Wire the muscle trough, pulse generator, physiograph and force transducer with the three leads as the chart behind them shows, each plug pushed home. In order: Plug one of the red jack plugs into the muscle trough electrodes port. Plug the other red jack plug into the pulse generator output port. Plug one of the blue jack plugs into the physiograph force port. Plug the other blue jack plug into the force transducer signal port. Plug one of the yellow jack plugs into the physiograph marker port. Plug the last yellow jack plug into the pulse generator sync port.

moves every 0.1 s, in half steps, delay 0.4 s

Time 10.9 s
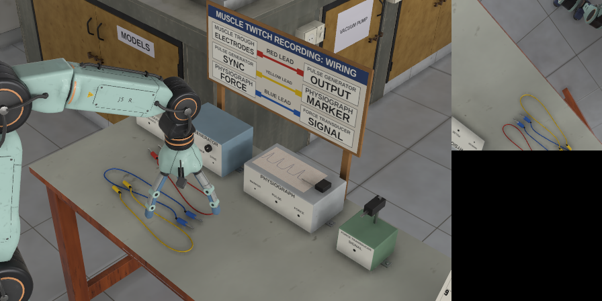C536 R478736525500600499409500542142t500418647i571541647m429541647e405646485

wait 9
R499502502t500501500i499500500m501500500
R492508512t500512500i490494500m510494500
R485516526500502500500
R475528546t500511499i491495499m509495499
R464540563502502501500t500507499i491495499m509495499
R457548574502504504500t500506500i490495500m510495500
R455550578502504504500t500505500i490494500m510494500
R455550581502504501500t500506500i489494500m511494500
R455550581502504501500t500507500i490494500m510494500
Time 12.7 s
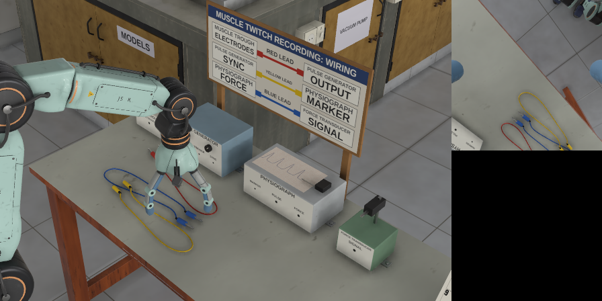C536 R475739530500600499410500543124t500430647i561535647m439535647e406646487

R453550579503504502500t500508500i490494500m510494500
R455550578503504502500t500508500i490494497m510494497
R455552581503504502500t500508500i490494493m510494493
R455550581503504502500t500509500i490494490m510494490
R455550581503506502500t500509500i489494489m511494489
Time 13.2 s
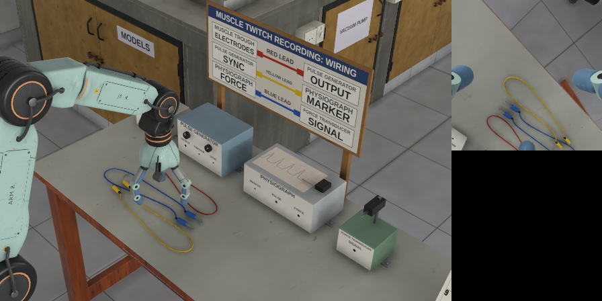C536 R463753552498600499411499546095t500440646i546527647m454527647e411649496

R455550581503506502500t500512494i490494492m510494492
R455550581503504502500t500512491i491494496m509494496
R453552579503504502500t500512488i492495499m508495499
R455550581503504502500t500512491
R455550581503504502500i495497499m505497499
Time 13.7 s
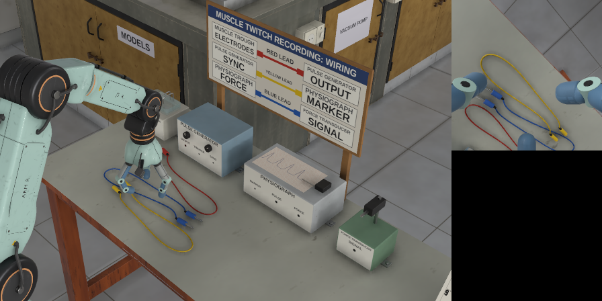C536 R449768576497600501413497550059t500454646i528517635m472517635e415658514

R455550581503504502500t500507498i496498500m504498500
R455550581503504502500t500505499
R456550579503504502500t500505500i498499500m502499500
R455552578503504502500t500507500
R456550579503504502500t500505498i495497497m505497497
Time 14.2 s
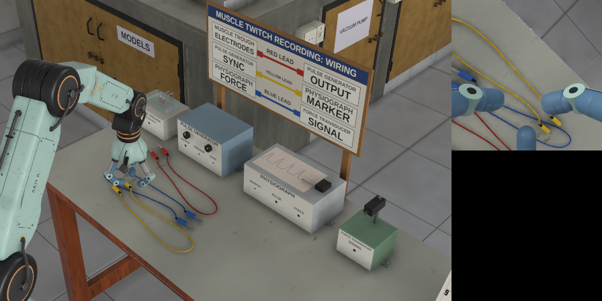C536 R438781595495600502415495553033t500471633i519511633m481511633e415667528

R456550579503504502500t500503500i500500499m500500499
R458548576503504502500i501501500m499501500
R461542568
R474530548502502501500i501501501m499501501
R487516527
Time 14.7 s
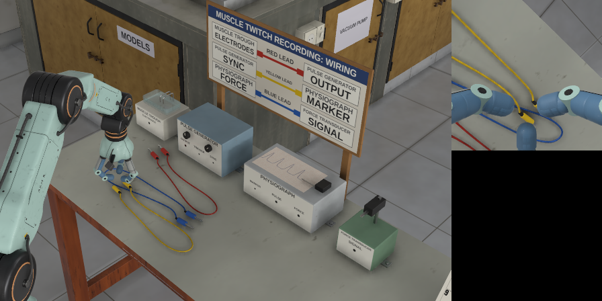C536 R424796620494600503418493556020t500481632i515508632m485508632e411688548

R492508516
R492508512503502499500
hold
R501502503
hold
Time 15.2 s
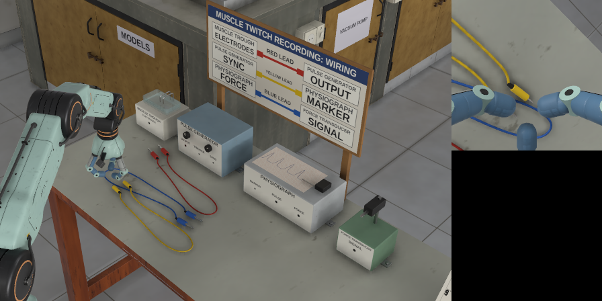C536 R416805633493600504419492558022t500481633i516510633m484510633e408701555

hold
hold
B502503497
B506508492
B510513487
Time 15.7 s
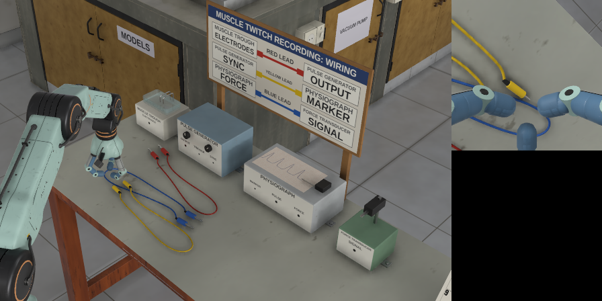C536 R415806634493600505419492558022t500481633i516510633m484510633e408702555

R498502503 B514518483
B518523478
B522527473
B524529470
B526531468
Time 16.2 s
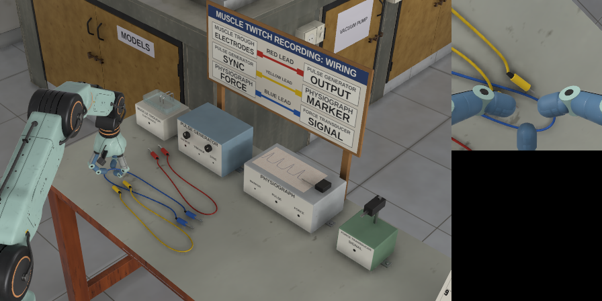C536 R418806639493600505421492561022t500481633i516510633m484510633e408701560

B527533466
B528535465
B529535465
B528534466
B526533467
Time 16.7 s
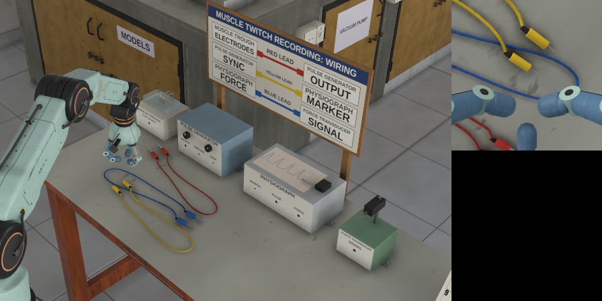C536 R428806654494600506429492570022t500481633i516510633m484510633e409701578

B525530469
B522527473
B519524476
B515519481
B512514485
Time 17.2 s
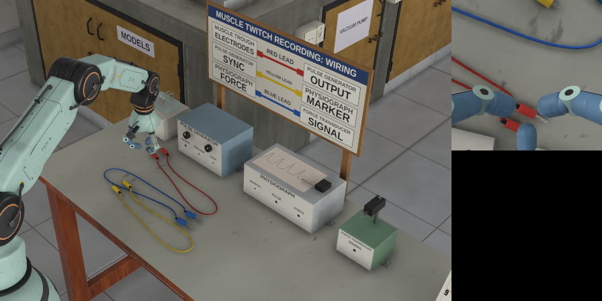C536 R441806670495600507439492578022t500481633i516510633m484510633e413701597

B508510490
hold
hold
hold
hold
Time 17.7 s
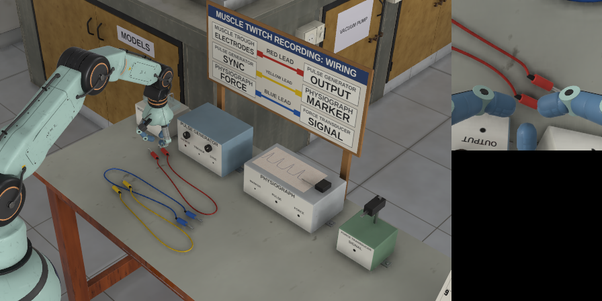C536 R450806678495600507444492583022t500481633i516510633m484510633e416701606

hold
R494524501502500497500
R490546501503500495500
R487562501504500493500
R489568502506500494500
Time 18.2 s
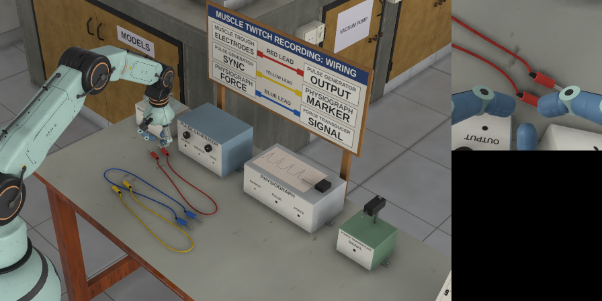C536 R450806678495600507444492583022t500481633i516510633m484510633e416701606

R493564503505500496500
R499554502502500497500
R499540502
R502526501
R502514501
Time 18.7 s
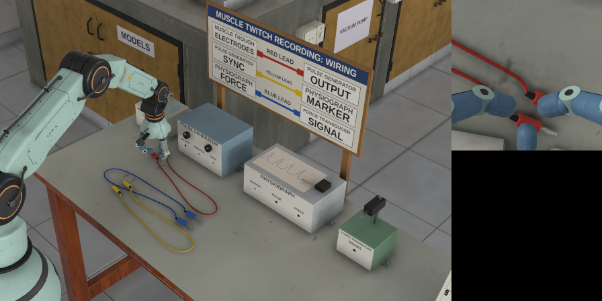C536 R447822679500599511444491582022t500481633i516510633m484510633e415707609

hold
hold
Rm498499501
Rt500503500i498499500m500499501
R498506499t500505500i496497500m502497501
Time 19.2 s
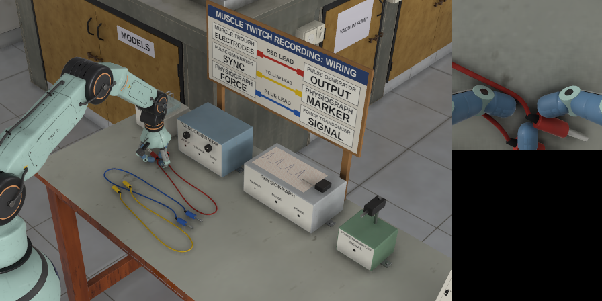C536 R447827679501599512443491582021t500481633i516510633m485510632e415711611

R498506496t500505500i496497500m503498501
Rt500505500i496497500m503497501
Rt500504500i499500500m498500501
Rt500504501i501501500
R500504500t500504501
Rt500504501
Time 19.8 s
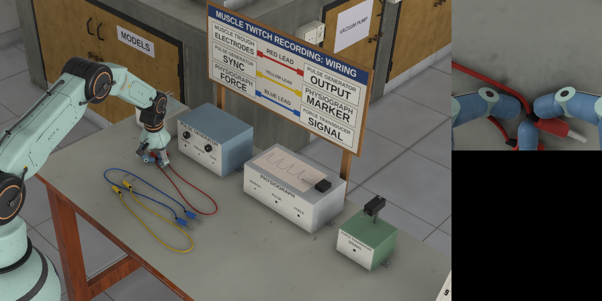C536 R447827679502599512443491582014t500486632i513507633m488509632e415711611

Rt500504500
Rt500504501
Rt500504501
Rt500504501
Rm501499499
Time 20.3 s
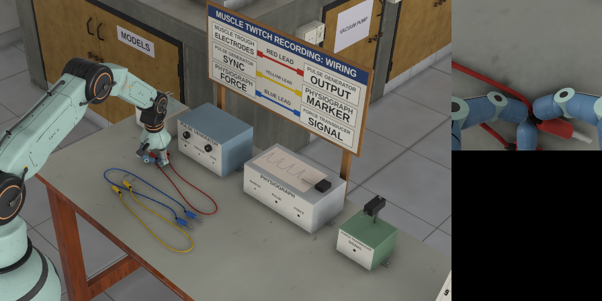C536 R447828678501599511444491582010t500493632i513507632m485509633e415711611

Rt500501499i497498499m504497498
Rt500503497i494496497m507496496
R497496501t500504496i492494495m508495495
R498484499i493495496
R498464499
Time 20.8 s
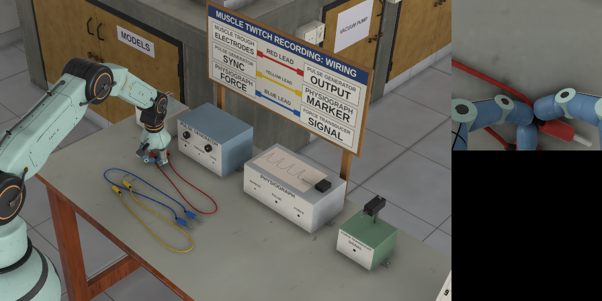C536 R447828678501599511444491582007t500498632i513508632m486508633e415711611

R497446498m504498498
R497442498t500505497
R497452498i493495496
R498470499t500504498i495496497m502499499
Rt500502499i496497498m500500501
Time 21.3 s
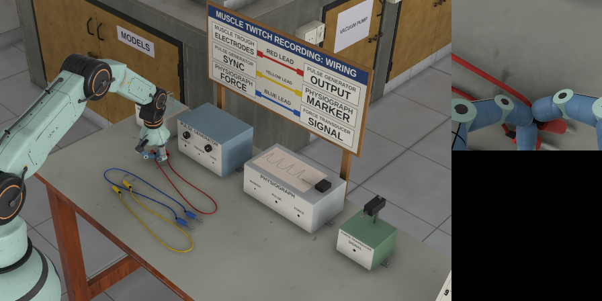C536 R447822678501599511444491582002t500498632i511507632m491505630e415708610

hold
hold
Ri496497498m501500499
Rt500503498
Rm501499499
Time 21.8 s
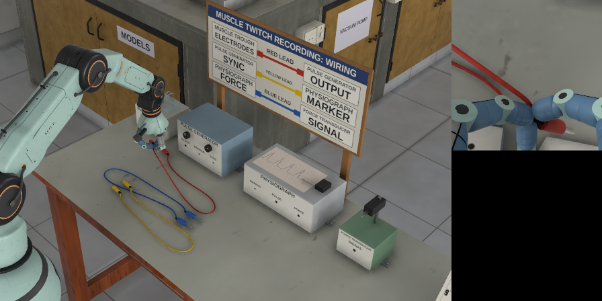C536 R446814678501599511444491582002t500498632i512508632m491505631e413701607

hold
hold
hold
R486500507501514506500m502499499
R469500518502530511500
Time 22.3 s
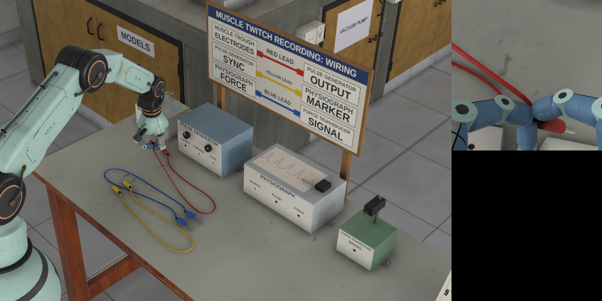C536 R446814678501599511444491582002t500498633i512507633m490506631e413701607

R453502529507544514500
R444502535511556516500m501499499
R440500538514560519500i495496497m502499499
R437502538514562519500t500504497i494496496m502498498
R436502540516562515500m503498498
R439502539520562513500t500505496i493495495m504497497
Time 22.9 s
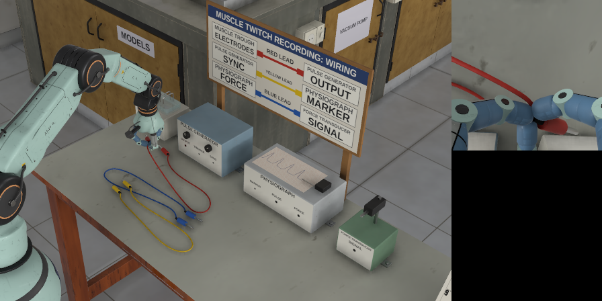C536 R440814682497599514462486592002t500498633i512507633m491506631e412701609

R437500538521564511500t500506496i492495495m505497497
R441504540521562509500
R458514542517554506500
R478524541514544504500
R502528534509524501500
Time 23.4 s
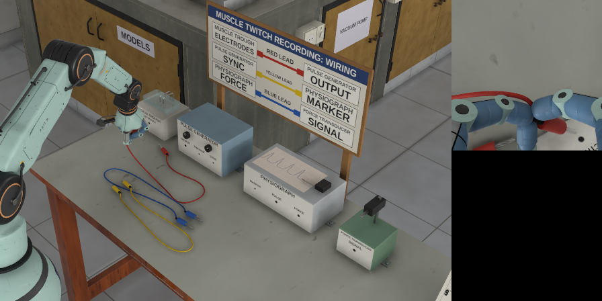C536 R423814693496595531522470593002t500498633i511507633m491506631e404698611

R515528524504508500500
R515518510
Rt500503498i495496497m501499499
hold
hold
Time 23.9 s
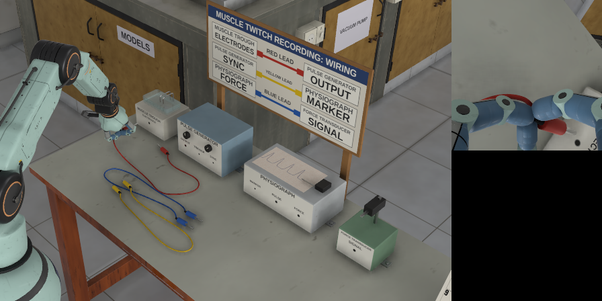C536 R414819704508590544560461569001t500499633i511508633m491505631e396702615

R509494501500498500500
R519490500500496500500
R520488499500496500500
R517490499
R517496504500498500500
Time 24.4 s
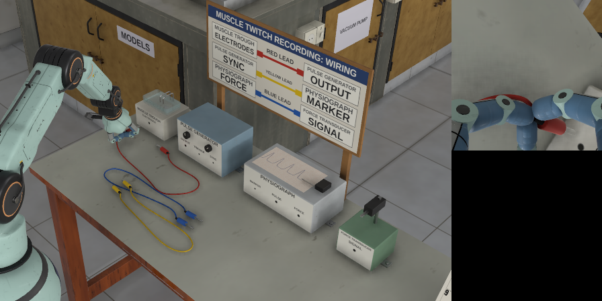C536 R416821706508589544561460569001t500498633i512508633m491505631e398705616

R516504508
R515508507
R513506506
R510504507
R510504507
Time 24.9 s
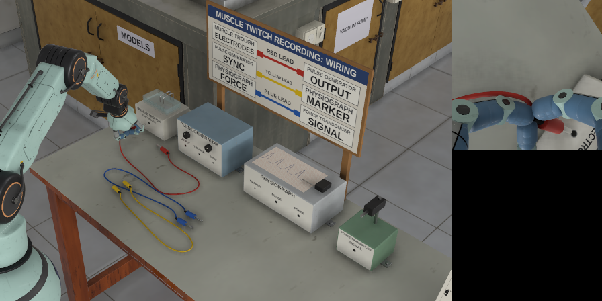C536 R421818706507589544559460570001t500498633i512508633m491505631e400704615

R508502505
R509500508
R511498512496504502500t500505497i494496496m503499498
R514494516491506506500i493496496
R518494521490508508500t500508496i492497495m504498498
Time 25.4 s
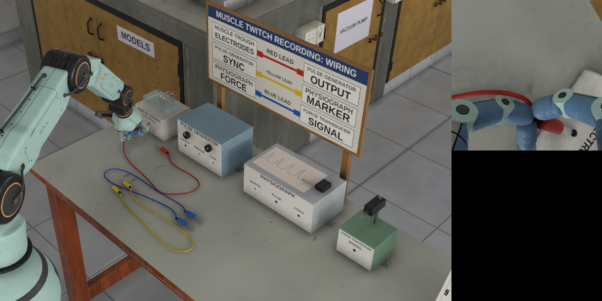C536 R424820707507590544559461571001t500498633i512507633m491505631e401708616

R525496523490508508500t500509495m504499497
R532496528491508506500i492498495m505500497
R534494532493508507500t500513492
R534498529492508509500
R535498527493508507500
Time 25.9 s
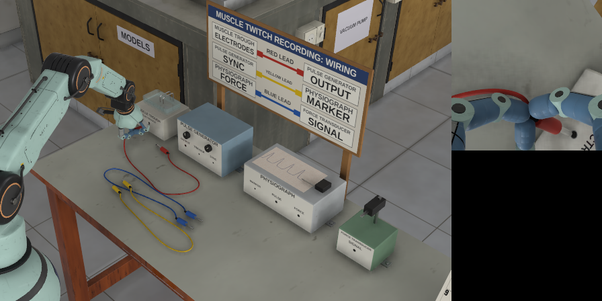C536 R424820709505592538562467571002t500494634i511504633m491503631e402712617

hold
hold
R525492509503502499500
R518492502
R513494499
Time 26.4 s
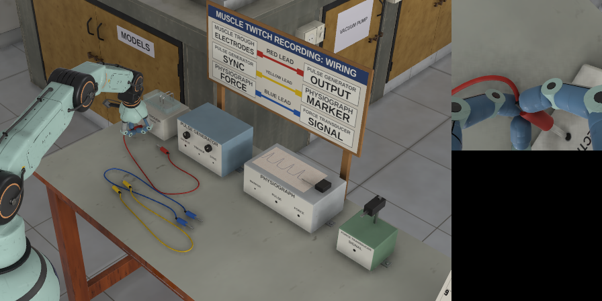C536 R427820713499596528569480569011t500487639i516492630m490500631e403726620

R508498498
hold
R510498507
hold
hold
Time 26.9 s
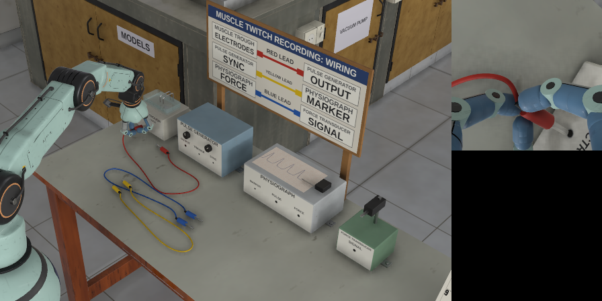C536 R427820711499596529570480569009t500489639i515493630m490502631e403722619

R500498496
R489500484
R481500478
R475500477t500509492i489502498m504498497
R470498483t500508493i490502498m503499498
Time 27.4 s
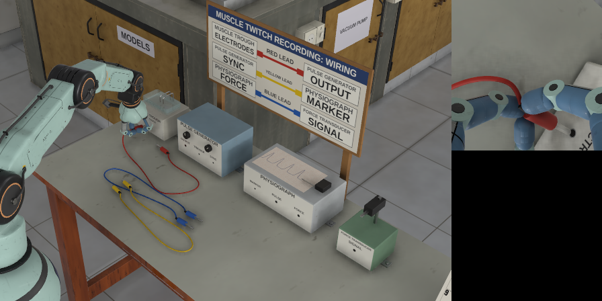C536 R426820711499596529570480569007t500491638i515496630m490503631e403720619

R467498493
R467500503
R471500508t500507493
R482500505499500502500
hold
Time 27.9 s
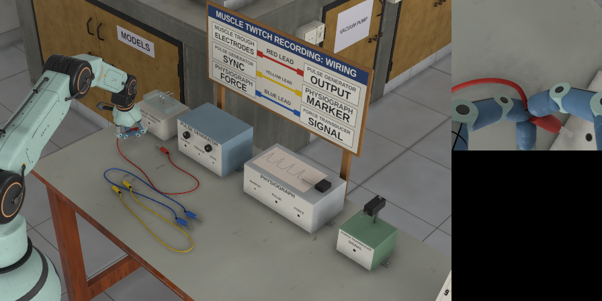C536 R421819706500596530570479568003t500496636i515502631m491505631e401712617

hold
hold
R506498499508496495500
R513496499516492494500
R516494498522488492500
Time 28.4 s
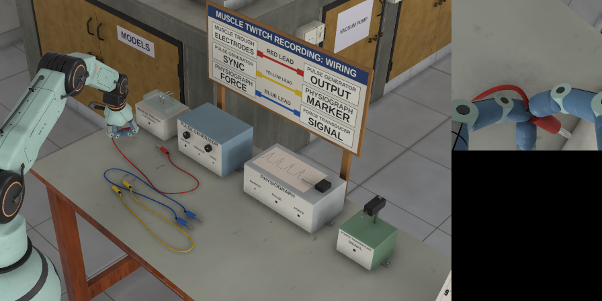C536 R415820707499596529570480569003t500496636i515503631m491505631e398711618

R517496499524486492500
R517496499526486493500
R517496499523486494500
R514496500519490496500
R513498499515494495500
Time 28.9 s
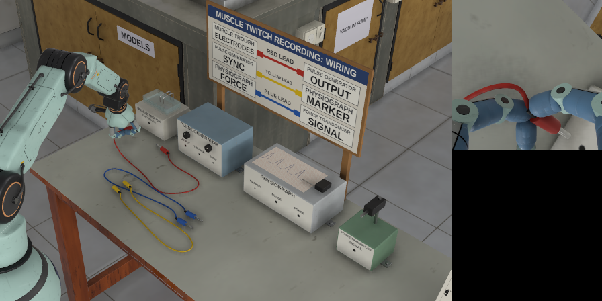C536 R417819707501591541564468570003t500496636i515503631m491505631e400705616

R515502503
R516506505
R513508506
R511508505
R511506505
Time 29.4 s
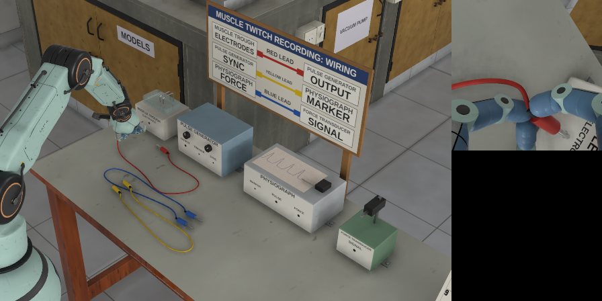C536 R422818707501583556556453568003t500497636i515503631m491505631e403704613

R510504507
R507504504
R504502505
R503498509495502504500
R507496512487508509500
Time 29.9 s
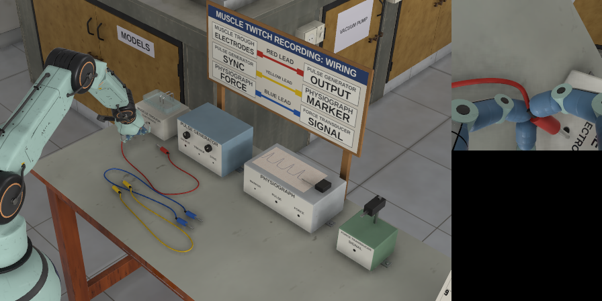C536 R425820708501582557555452568003t500497636i515503631m491505631e405707614

R512496515484510511500
R520496517484510511500t500508493i489500497m504499497
R525496521485512509500i488501497m505499497
R530494524486512510500t500511492i487502497m505499497
R534492529487512513500t500513491
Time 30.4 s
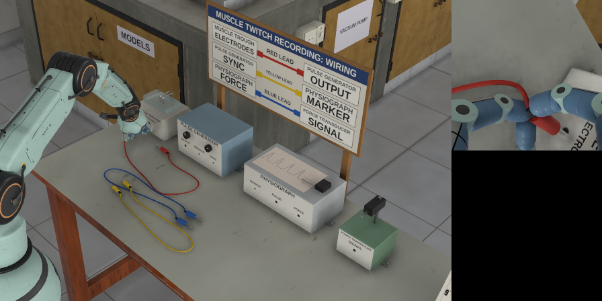C536 R426820710499586551559459569004t500495636i515502631m491504631e405711615

R538490529488512511500
R537486524494508506500
R517496506497504505500
R494502494
R486500489
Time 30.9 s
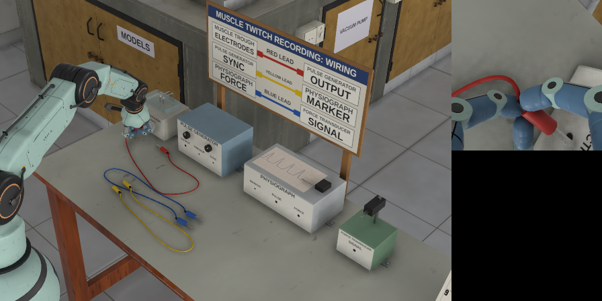C536 R427821712494592538568476569009t500489639i516492631m491501630e406720618

R485502486t500508493i488502496m503498499
R487502487499498502500
R491500492
hold
hold
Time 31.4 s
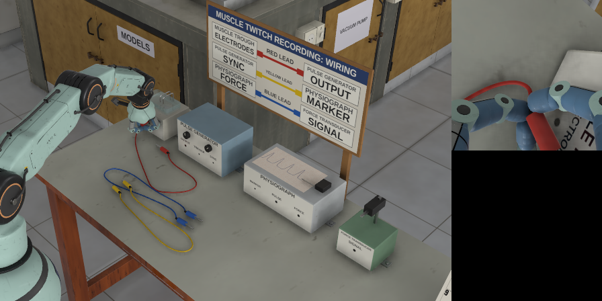C536 R431819714493593536572479566003t500497636i516501633m491505630e407723618

hold
R482500488486492496500
R462502473473482490500
R450504463464476486500
R448506459460476484500t500508493i487499494m505497498
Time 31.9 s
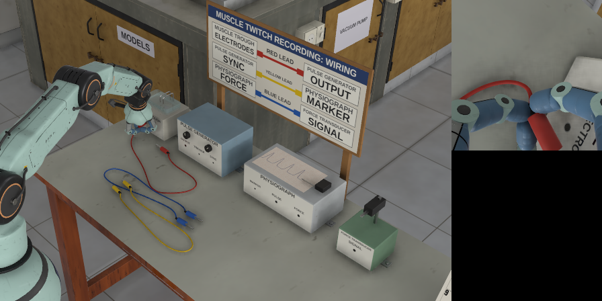C536 R429820712493593536572480567004t500497636i516503633m491505630e407720617

R456516462469484485500
R466524468480490490500t500509492i486498493m506497497
R478528479t500508493i487499494m505497498
R489528491496500500500t500507494i488499496m504498499
R495520497
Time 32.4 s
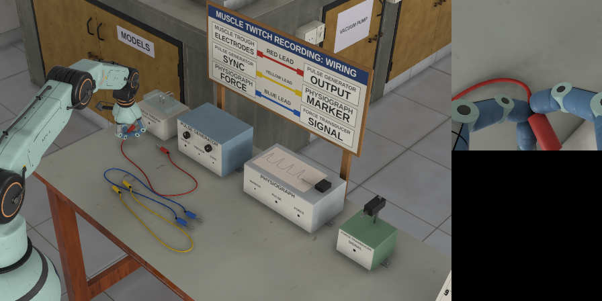C536 R419821704498599512558492581004t500497636i516503634m491505631e400722620

R497510498t500507494i488498495m504497498
Rt500508493i487498494m505497497
Ri486497493m506496496
hold
hold
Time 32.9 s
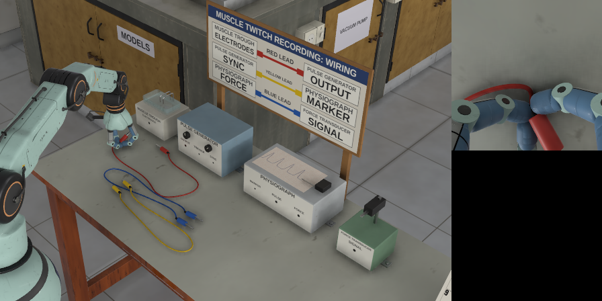C536 R415827699502600503555497583003t500498635i515504634m491506631e396725622

Rm506496497
Rt500507493i488496494m505496497
Rt500499496i492499496m501499499
Rt500488498i499503498m494503501
Rt500485497i503505499m491505502
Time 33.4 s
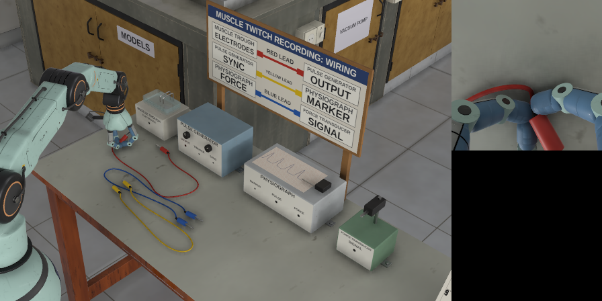C536 R414827699502600503555497583003t500498635i515504633m491506631e396724622

Rt500483499i504506500m491506502
Ri504506501m494504501
Rt500495500i502503500m498502500
Ri500501500
Rt500501500
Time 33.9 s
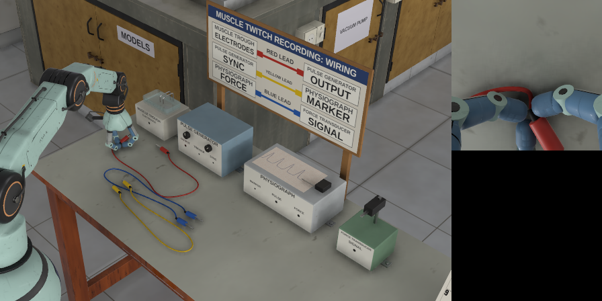C536 R414827699502600502555497583016t500486632i516507632m485508632e396725622

hold
hold
hold
R500492500
R500468500501502498500
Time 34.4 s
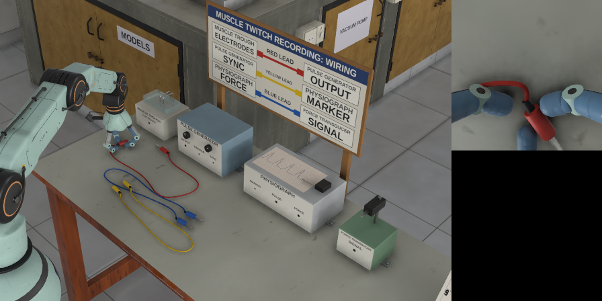C536 R414827699502600502555497583027t500479632i518511632m482511632e396725622

R497448501501506498500
R494446501503518499500
R493454500503528499500
R491458499501532498500
R492462502502532497500
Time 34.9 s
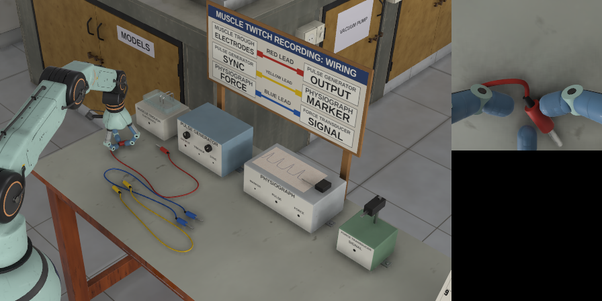C536 R414823699503600503556496583026t500479632i518511632m482511632e395719621

R492464502502532497500
R493468500501528498500
R496476500501520498500
R497488501501512498500
R499494502
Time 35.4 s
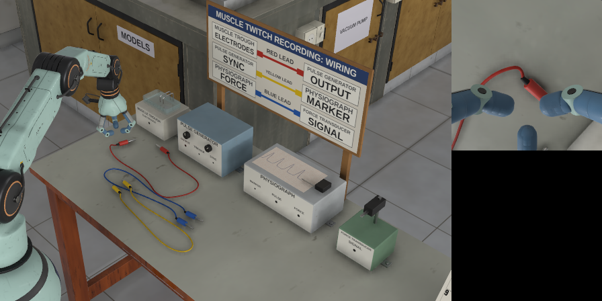C536 R412810699506600505576493565026t500479632i518511632m482511632e393710619

hold
hold
R498522499500494500500t500502500i498499500m502499500
R495546497500488500500t500501499i498499499m502498499
R494560498500486500500t500503498i495497497m505497497
